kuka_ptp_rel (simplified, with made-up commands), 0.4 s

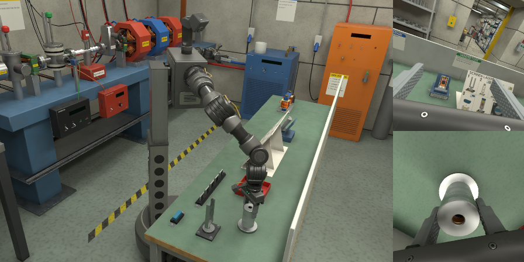R joints 46 93 -93 77 -45 12 65, 217 -754 92, 0 -1 -100, -23 97 -1, 55. L joints 0 55 42 120 -61 20 -97, 473 416 484, 72 -69 -7, -68 -72 14, 110. Torso joints 852. Base. Camera -288 -1776 1009, 21 88 -44, 98 -21 5

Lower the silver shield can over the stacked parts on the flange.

R: PTP_REL {A1 0.10, A2 0.07, A3 0.14, A4 -0.03, A5 -0.31, A6 0.15, A7 26.85}
R: GRIP(44.9)
